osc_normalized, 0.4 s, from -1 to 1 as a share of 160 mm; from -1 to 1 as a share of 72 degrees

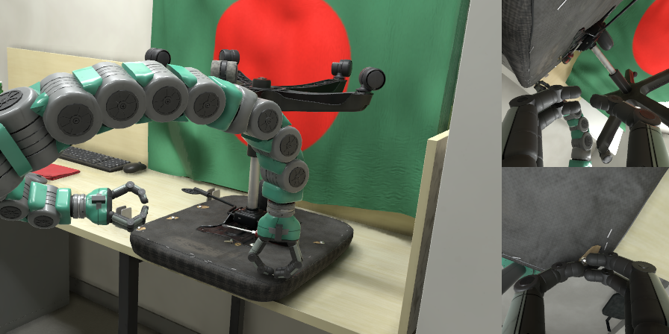R 647 -588 66, -1 0 -100, 31 -95 0, 1, tips 0 -11 129, 12 9 131, -12 6 129. L 680 -235 152, 58 -82 1, 58 42 70, 11, tips 0 15 130, 12 -13 131, -12 -14 131. Camera -406 -931 591, 90 36 -25, 38 -92 7

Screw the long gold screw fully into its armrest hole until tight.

[-0.002, 0.029, 0.000, -0.003, 0.000, -0.684, 1.00, 0.000, 0.010, 0.001, 0.000, -0.008, 0.000, 0.000, -0.007, 0.002, 0.000, 0.000, 0.000, 0.000, 0.000, 0.000, 0.83, 0.000, 0.000, 0.000, 0.000, 0.000, 0.000, 0.000, 0.000, 0.000]
